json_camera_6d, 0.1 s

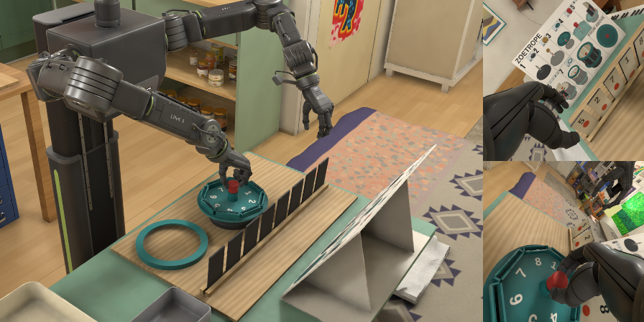R -20 57 1483, -4 86 52, 87 -22 44, 23, tips 13 21 104, 19 57 104, 5 56 105, -9 34 49, -18 33 44. L 194 -83 1561, -4 85 52, -63 -43 65, 40, tips 13 -13 105, 20 -65 106, 5 -65 106, -9 -34 55, -18 -33 50. Base. Camera 943, 4 -85 -53
{"right": {"position": [-0.020, 0.057, 1.483], "rotation": [-0.487, -0.469, 0.737, 0.873, -0.219, 0.437], "gripper": 0.023, "thumb": [0.013, 0.021, 0.104], "index": [0.019, 0.057, 0.104], "middle": [0.005, 0.056, 0.105], "ring": [-0.009, 0.034, 0.049], "little": [-0.018, 0.033, 0.044]}, "left": {"position": [0.194, -0.083, 1.561], "rotation": [-0.776, 0.305, -0.552, -0.630, -0.428, 0.648], "gripper": 0.040, "thumb": [0.013, -0.013, 0.105], "index": [0.020, -0.065, 0.106], "middle": [0.005, -0.065, 0.106], "ring": [-0.009, -0.034, 0.055], "little": [-0.018, -0.033, 0.050]}, "base": [0.000, 0.000, 0.000]}

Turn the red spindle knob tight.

{"right": {"position": [-0.020, 0.057, 1.484], "rotation": [-0.103, -0.526, 0.844, 0.994, -0.017, 0.111], "gripper": 0.009, "thumb": [0.013, 0.033, 0.102], "index": [0.019, 0.053, 0.104], "middle": [0.005, 0.052, 0.103], "ring": [-0.008, 0.035, 0.048], "little": [-0.018, 0.034, 0.043]}, "left": {"position": [0.195, -0.082, 1.561], "rotation": [-0.776, 0.306, -0.552, -0.630, -0.428, 0.648], "gripper": 0.040, "thumb": [0.013, -0.013, 0.105], "index": [0.020, -0.065, 0.106], "middle": [0.005, -0.065, 0.106], "ring": [-0.009, -0.034, 0.055], "little": [-0.018, -0.033, 0.050]}, "base": [0.000, 0.000, 0.000]}
